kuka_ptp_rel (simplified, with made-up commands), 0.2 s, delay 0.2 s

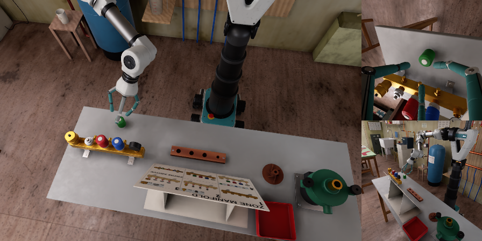R joints 58 84 -100 132 27 -72 2, 426 -462 93, 34 -34 -88, 43 88 -17, 60, tips 0 -36 199, 32 18 199, -31 18 200. Torso joints 472. Base. Camera 825 -108 947, -44 -9 -89, -18 98 -2

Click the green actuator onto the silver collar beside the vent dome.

PTP_REL {A1 -0.13, A2 -0.13, A3 -0.01, A4 -0.11, A5 -0.12, A6 0.04, A7 0.11}
GRIP(59.8)
